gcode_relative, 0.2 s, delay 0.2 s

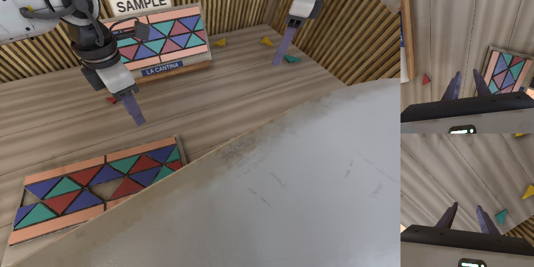R 420 -527 945, -1 1 -100, 52 -85 -1, 58. L 449 -22 922, -1 0 -100, -99 -14 1, 38. Base. Camera 128 -35 1265, 44 -27 -86, -52 -86 0

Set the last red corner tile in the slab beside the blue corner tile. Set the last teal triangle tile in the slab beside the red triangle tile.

T1 G91 G1 X11.7 Y-48.2 Z-11.1 A-0.2 B-0.2 C-0.5 S58.4
T2 G91 G1 X50.5 Y14.6 Z-3.9 A0.1 B0.0 C-8.5 S37.6
